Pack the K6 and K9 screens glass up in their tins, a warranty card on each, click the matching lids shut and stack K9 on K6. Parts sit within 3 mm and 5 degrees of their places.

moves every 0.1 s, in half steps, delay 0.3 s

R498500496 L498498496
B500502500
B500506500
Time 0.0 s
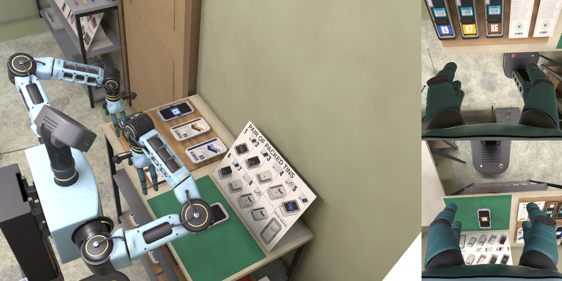C547 R464785475500600500453500588112t519434631i519566631m481566631r481434631e508761421 L427817567500600500547500412112t519566631i519434631m481434631r481566631e354744551

R499498498 B499513501
L498500501 B499520501
B499526501
B499532502
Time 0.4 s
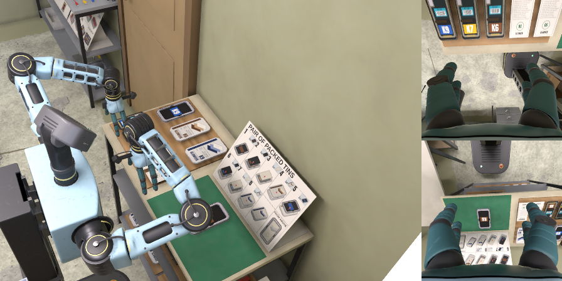C547 R463785476500600500453500588112t519434631i519566631m481566631r481434631e507761423 L426817569500600500547500412112t519566631i519434631m481434631r481566631e353744553

B499538503
B498543502
R497500499 B498548502
B498553503
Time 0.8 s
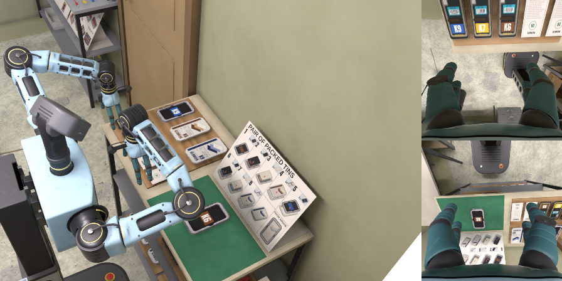C547 R457784488500600500453500588112t519434631i519566631m481566631r481434631e500761435 L418817580500600500547500412112t519566631i519434631m481434631r481566631e346744564

B498557504
B498559503
B498562503
B497564503
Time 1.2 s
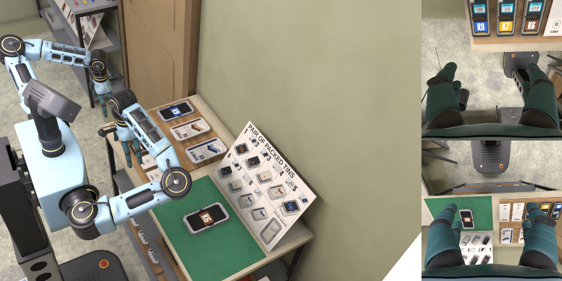C547 R445785508500600500452500588112t519434631i519566631m481566631r481434631e490761454 L406817599500600500548500412112t519566631i519434631m481434631r481566631e334744582

B497565504
B497565504
B498565504
B498565503
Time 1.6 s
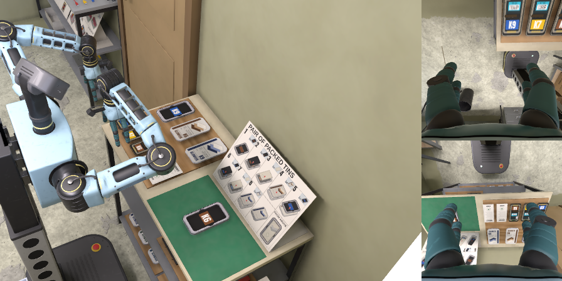C547 R431785531500600500451500587112t519434631i519566631m481566631r481434631e476761478 L391817622500600500549500413112t519566631i519434631m481434631r481566631e319744604

B498563503
B497561503
B497558503
B498554503
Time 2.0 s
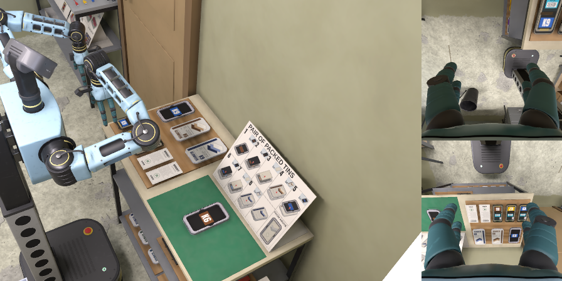C547 R417785555500600500450500587112t519434631i519566631m481566631r481434631e462761502 L376817646500600500550500413112t519566631i519434631m481434631r481566631e304744627

B498550503
B498545503
B498540502
B499534502
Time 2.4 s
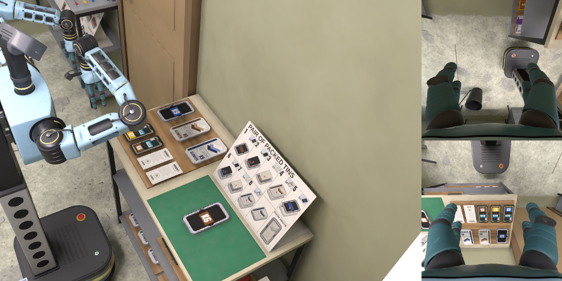C547 R404785575500600500450500586112t519434631i519566631m481566631r481434631e450761522 L362817665500600500550500414112t519566631i519434631m481434631r481566631e291744646

B499529502
B499522501
B500516501
B500509500
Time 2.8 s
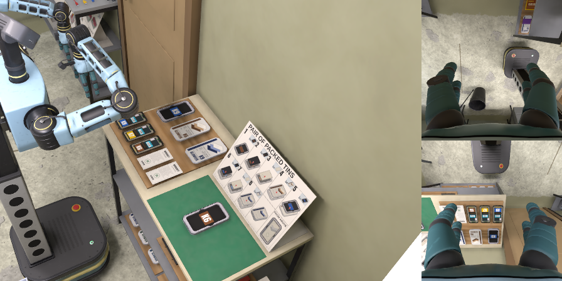C547 R396785587500600500449500586112t519434631i519566631m481566631r481434631e444761533 L354817677500600500551500414112t519566631i519434631m481434631r481566631e284744656

hold
hold
hold
hold
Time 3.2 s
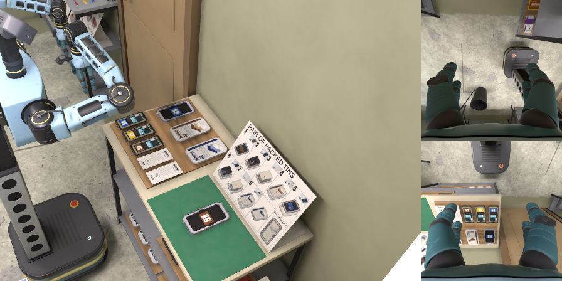C547 R393785592500600500449500586112t519434631i519566631m481566631r481434631e440761539 L351817682500600500551500414112t519566631i519434631m481434631r481566631e279744662

hold
hold
hold
hold
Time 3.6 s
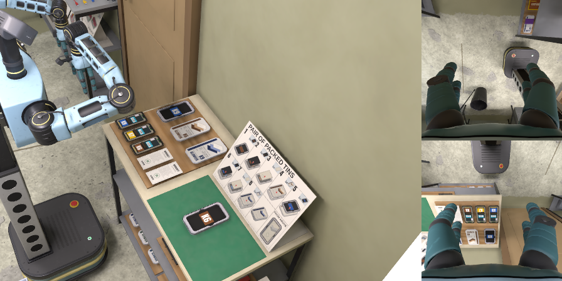C547 R393785591500600500449500586112t519434631i519566631m481566631r481434631e440761540 L351817682500600500551500414112t519566631i519434631m481434631r481566631e279744662

R500500496500524500500t500503500i500497500m500497500r500503500e499474487 L505498493496500497500t500497500i500504500m500504500r500496500
R498500496500550500500t500512500i500488500m500488500r500512500e498446471 L509500491493500495500t500488500i500512500m500512500r500488500
R499500498500584500500e490412453 L514502488487500493500t500488500i500512500m500512500r500488500
R498498496500608500500t500511500i500489500m500489500r500511500e487414452 L517502486485500490500t500489500i500511500m500511500r500489500
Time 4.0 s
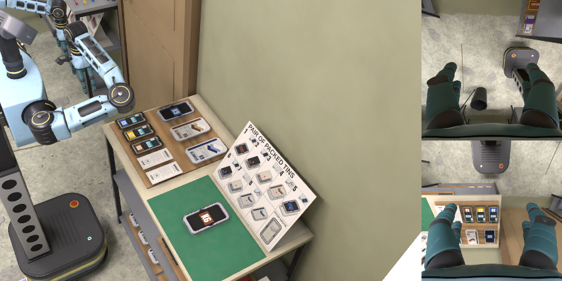C547 R393785591500600500449500586112t519434631i519566631m481566631r481434631e440761540 L351817682500600500551500414112t519566631i519434631m481434631r481566631e279744662

R500496496502626499500t500511499i500490499m500490499r500510499 L523502483483500489500t500489500i500511500m500511500r500489500
R501496497502632499500t500511500i500489500m500489500r500511500 L524502482480500488500t500489500i500511500m500511500r500489500
R501498497502634499500t500511500i500489500m500489500r500511500e486458478 L526502481479500486500t500489500i500511500m500511500r500489500
R501500497503634501500t500505500i500488500m500488500r500512500 L526502481479500486500t500490500i500511500m500511500r500489500
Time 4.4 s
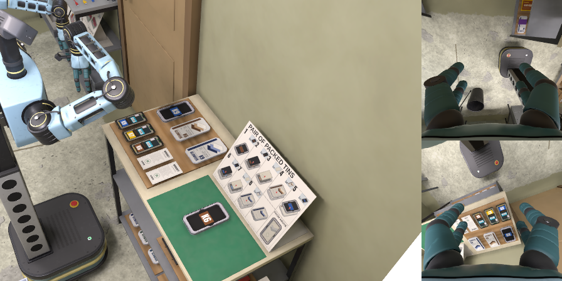C547 R393785591500600499503501600087t519449631i519552631m481552631r481448631e438747532 L354818680505600492551490414087t519551631i519448631m481448631r481552631e280747663

R498498496503634501500t500505500i500496500m500496500r500504500 L528502480479500486500t500497500i500505500m500505500r500495500
R498498496502634499500t500505500i500496500m500496500r500504500e482460480 L526502481479500486500t500487499i500520498m500520498r500480498
R498498496500634500500t500504500i500495500m500495500r500505500 L526504481479500486500t500497500i500505500m500505500r500495500
R501498497500636500500t500513498i500480497m500480497r500520497 L526504481479500486500t500484497i500522496m500522496r500478496
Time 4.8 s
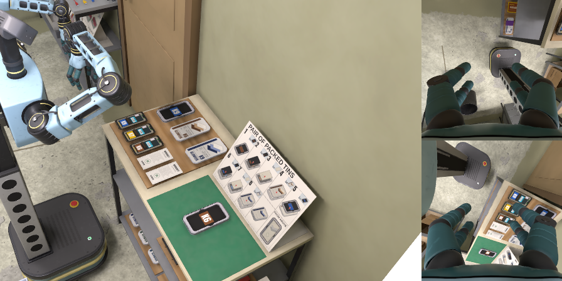C547 R393785592500600500571500570065t519459631i519540631m481540631r481460631e436741529 L359818677512597480550476416064t519539631i519460631m481460631r481540631e280751666

R501500497500636500500t500505499i500492499m500492499r500508499 L526504481479500486500t500504500i500494500m500494500r500506500
R500500496502636499500t500499500i500502500m500502500r500498500 L528504480479500486500
R498498496502634499500t500494501 L528504480479500486500
R498498496502634499500 L527504478479500486500
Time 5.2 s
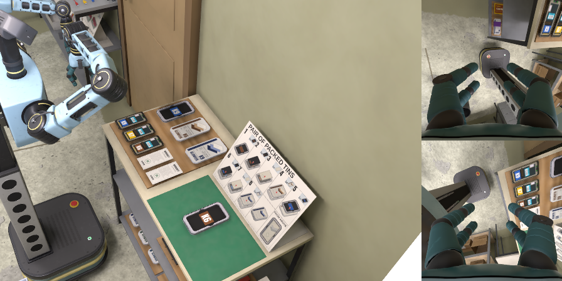C547 R393785592500600499600500502043t519469630i519528630m481528630r481472630e433734526 L363819674519593468547463420038t519528630i519474630m481474630r481526630e281755668

R498498496500634500500 L525504479479500486500i500498500m500498500
R501500497500634500500e467460486 L525504479479500486500r500501500
R500500496500634500500 L526504481480498488500
R499498498500634500500 L526504481480500488500
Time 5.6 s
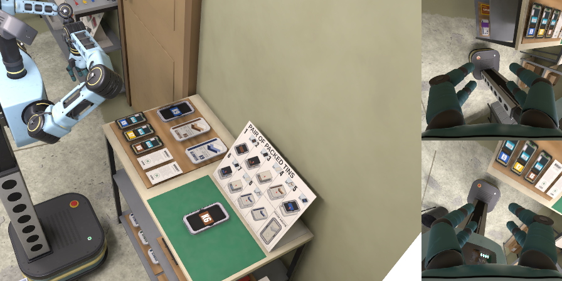C547 R393785592500600500573500432057t519463631i519536631m481536631r481464631e429729524 L368820671525587457544450425058t519537631i519463631m481463631r481537631e282759670

R498498496500634500500e457460487 L526504481479500486500
R499498498499636498500 L526504481479500486500
R500498496499636498500 L528504480479500486500
R498498496501634497500e447460490 L528504480479498486500
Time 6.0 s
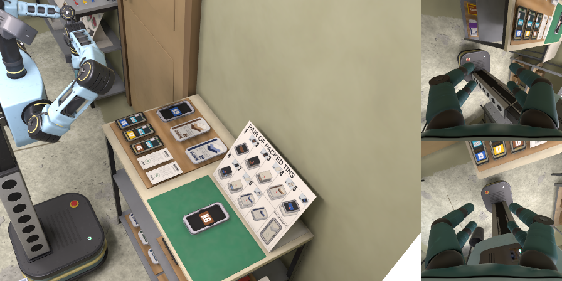C547 R393785592499600500506500400057t519463631i519537631m481537631r481463631e423722521 L373820668531579447540439432058t519537631i519463631m481463631r481537631e284764672

R500498496502634499500 L527504478479500486500
R500500496502632499500e466478496 L527504478479500486500
R499500498500620500500e488494500 L525504479479500486500
R502502499500602500500 L526504481479500486500
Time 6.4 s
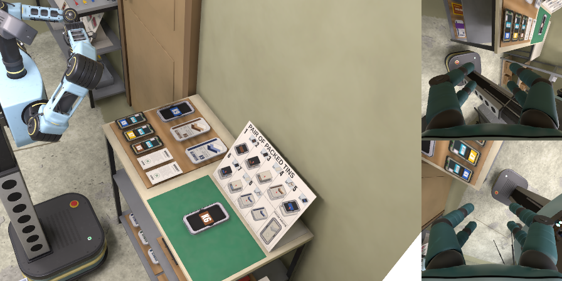C547 R393785592500600500436500424057t519463631i519537631m481537631r481463631e415716519 L378821665537569438535428440058t519537631i519463631m481463631r481537631e286769674

R512518505500582500500 L528504480477498487500
R523536513500566500500 L528504480477498487500
R535558522500556500500 L528506480479500486500
R545574528500552500500 L526506481479500486500
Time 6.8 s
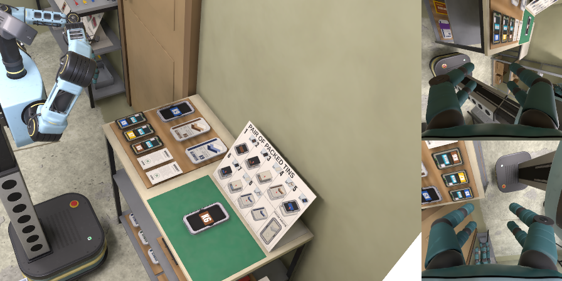C547 R394785592500600500403500475057t519463631i519537631m481537631r481463631e412715519 L382822662541558430530419450058t519537631i519463631m481463631r481537631e288774675

R552584533502550499500 L528506480479500486500
R555590534502550499500 L528504480480500488500
R555590534502550499500 L527504478480500488500
R555590534502550499500 L527504478480500488500
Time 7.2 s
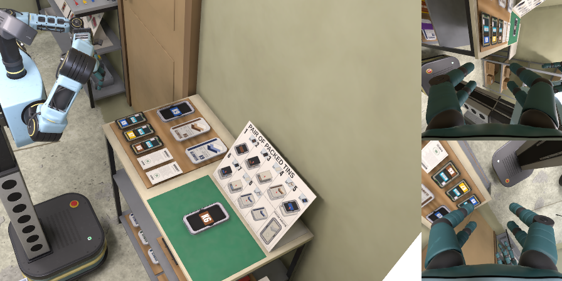C547 R401796597500600499400500507057t519463631i519537631m481537631r481463631e412716525 L387823659545546424523411460058t519537631i519463631m481463631r481537631e291780676

R555590534501550497500 L527504478479498486500
R553590535501550497500 L527506478479498486500
R554590536502550499500 L527506478479498486500
R554590536504550498500 L525506479479500486500
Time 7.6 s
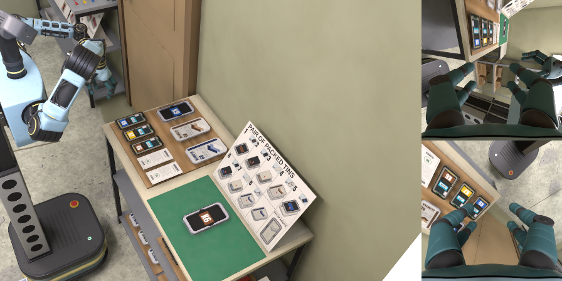C547 R410811603499600499406500535057t519463631i519537631m481537631r481463631e413720535 L391823656548534419517406471058t519537631i519463631m481463631r481537631e294786677

R555592534504550498500e526560559 L525504479479500486500
R554592532503550496500e537572551 L526504481480500488500
R551594531502550499500e546582543 L523504480481500490500
R546592530502550499500e546590539 L522504481484500491500
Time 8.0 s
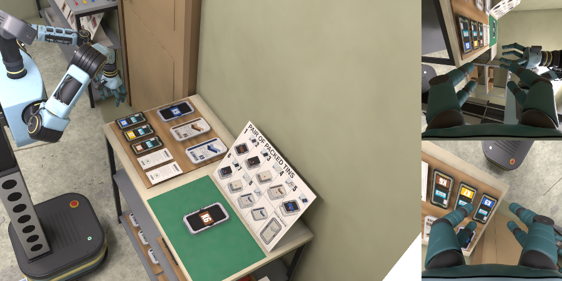C547 R419826609499600499420500560057t519463631i519537631m481537631r481463631e416728546 L396824653550520416510402483058t519537631i519463631m481463631r481537631e298793676

R539588524502544499500e539586533 L518502483485500490500
R531582519501536497500e527576529 L517502486486498492500
R520572512502524499500e520564521 L514502488489498492500
R510558506e518554513 L512502489490500494500
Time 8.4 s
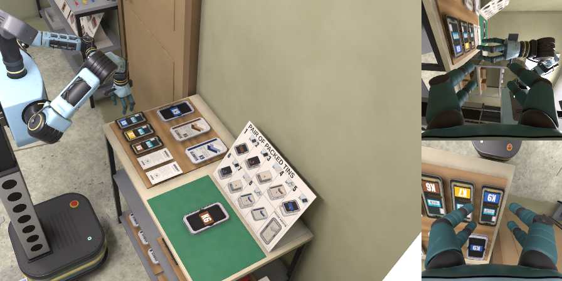C547 R427841614499600499440500580057t519463631i519537631m481537631r481463631e423741552 L400825650551508414504400493058t519537631i519463631m481463631r481537631e301799675

R503538501e513536507
Re508520502 L503500494496500497500
hold
R499500498 L498498496
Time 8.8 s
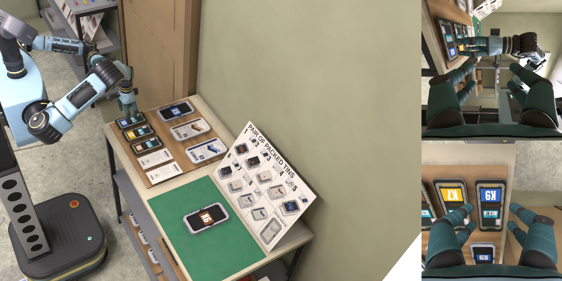C547 R429851616499600499449500586057t519463631i519537631m481537631r481463631e426750555 L402825649551501414500400499058t519537631i519463631m481463631r481537631e304803674

hold
hold
hold
hold
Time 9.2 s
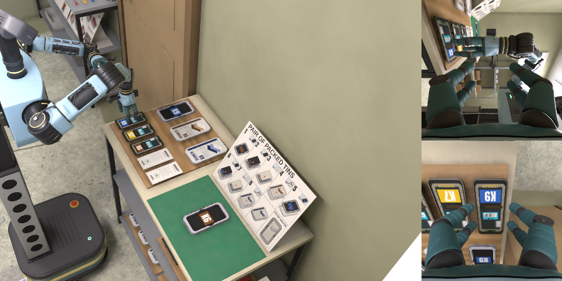C547 R429852616500600499448500586057t519463631i519537631m481537631r481463631e426751555 L402825649551500414500400500058t519537631i519463631m481463631r481537631e304803674

hold
R499498494 L499498494
hold
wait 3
R500518496502502499500
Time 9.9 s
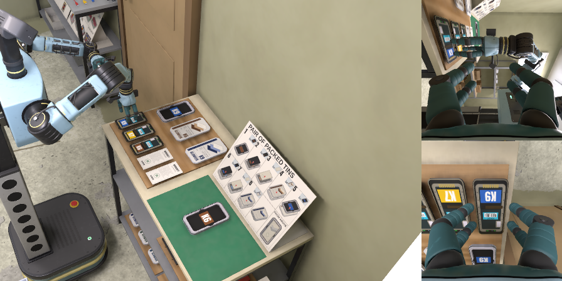C547 R429852616500600500448500586057t519463631i519537631m481537631r481463631e427751555 L402825648551500414500400500058t519537631i519463631m481463631r481537631e303803674

R502536495
R503546494e508536510
R502544495e514542504
R501528497e512532500
R498516496e507520501
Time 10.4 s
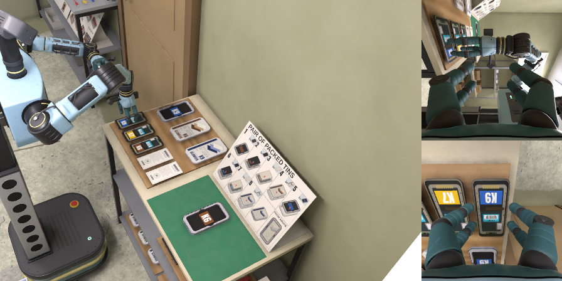C547 R430857616500600500449500586057t519463631i519537631m481537631r481463631e427753556 L402825648551500414500400500058t519537631i519463631m481463631r481537631e303803674

Re504508498
hold
L499498498
hold
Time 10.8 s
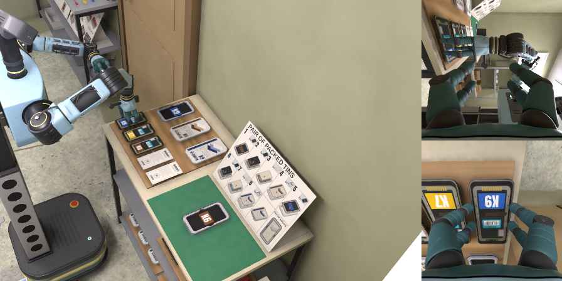C547 R430860616500600500449500586058t519463631i519537631m481537631r481463631e428757556 L402825648551500414500400500058t519537631i519463631m481463631r481537631e303803674

Rt500505500i500495500m500495500r500505500
hold
Rt500505500
Rt500505500i500495500m500495500r500505500
Rt500505500i500495500m500495500r500505500
Rt500501500i500498500m500498500r500502500
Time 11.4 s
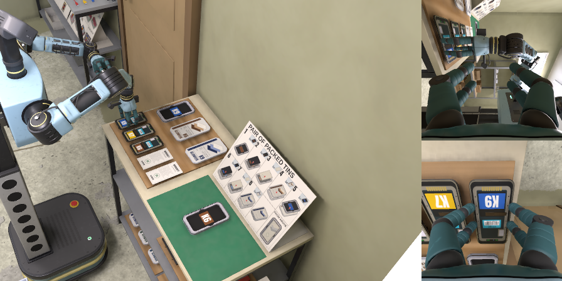C547 R430860616500600500449500586052t519467631i519534631m481534631r481466631e429757555 L402825648551500414500400500058t519537631i519463631m481463631r481537631e304803674

Rt500504499i500493499m500493499r500508499
Rt500508499i500488498m500487498r500513498
Rt500510498i500485497m500485497r500515497
hold
R501494490
R506478478
R517462452
R527454421
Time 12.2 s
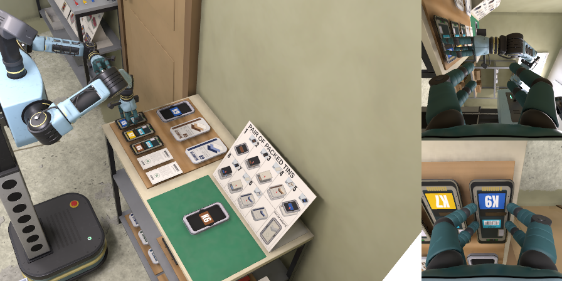C547 R430860615500600500449500586048t519469631i519532631m481532631r481469631e429757555 L402825648551500414500400500058t519537631i519463631m481463631r481537631e304803674

R532454405509500504500
R529456411520500512500
R516460434531500519500
R506464458536500524500
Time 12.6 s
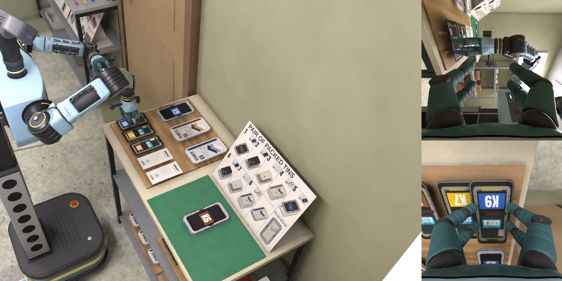C547 R434854606500600502449499586048t519469631i519532631m481532631r481469631e432749546 L402825648551500414500400500058t519537631i519463631m481463631r481537631e303803674

R497468474539500526500e549530373
R498470483541500525500e544548373
R496470484543500524500
R496472484543500524500
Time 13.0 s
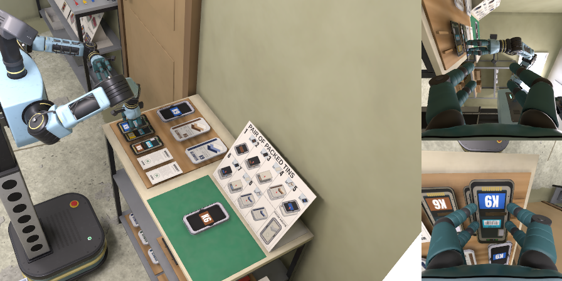C547 R435848598489597520451477584048t519469631i519532631m481532631r481469631e439746527 L402825648551500414500400500058t519537631i519463631m481463631r481537631e303803674

R496472484543498524500
R497472486541498525500
R498472488542500527500
R498472488542500527500
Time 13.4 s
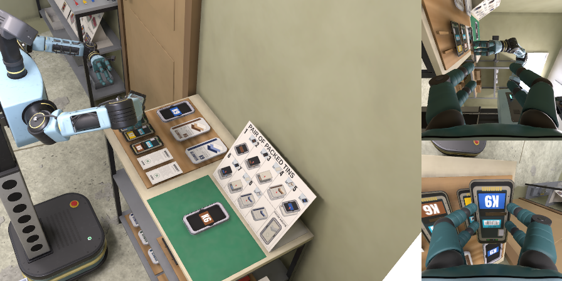C547 R434843596476587542455451575048t519469631i519532631m481532631r481469631e444755507 L402825648551500414500400500058t519537631i519463631m481463631r481537631e303803674

R497474486544500526500 L506498485
R497474486543500524500 L519498464
R494474485543500524500 L534500438
R495474487543500524500 L548500417
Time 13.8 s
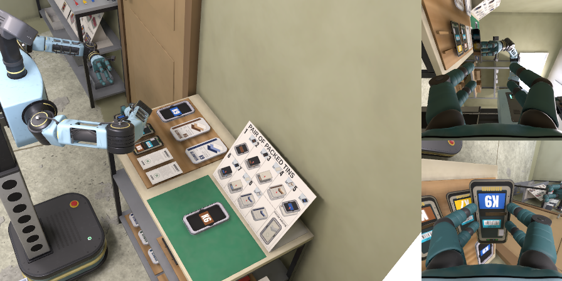C547 R434838595464571561464429561048t519469631i519532631m481532631r481469631e444767492 L403825648551500414500400500058t519537631i519463631m481463631r481537631e304803674

R495474487544500526500 L555498404
R495474487544500526500 L560498397
R493474488544500526500 L560498394
R494474489543500524500 L560498394
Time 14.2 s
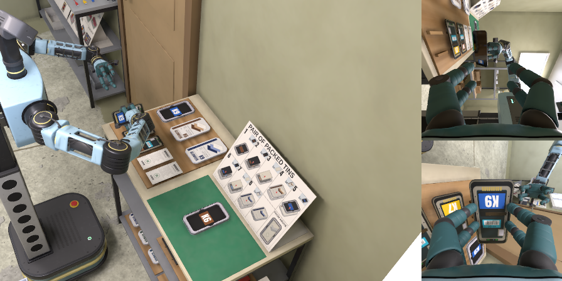C547 R433833593456549575475413542048t519469631i519532631m481532631r481469631e440778483 L409825636551500414500400500058t519537631i519463631m481463631r481537631e308807673

R492476490541500525500 L558498398
R493476492540500524500 L553498405e558524484
R493478492537500521500 L548498417
R494482494530500518500 L539498430
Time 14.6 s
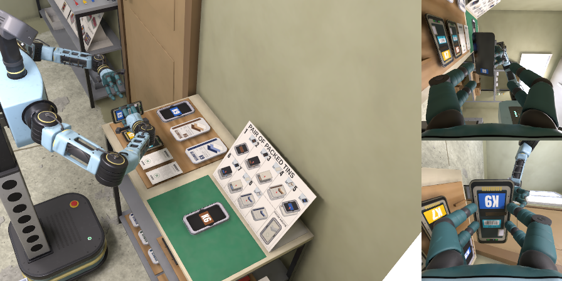C547 R432829592450524584488403520048t519469631i519532631m481532631r481469631e437786478 L420825620551500414500400500058t519537631i519463631m481463631r481537631e316813670

R495486496523500513500 L527500449
L514498472
hold
L499498498500500500500
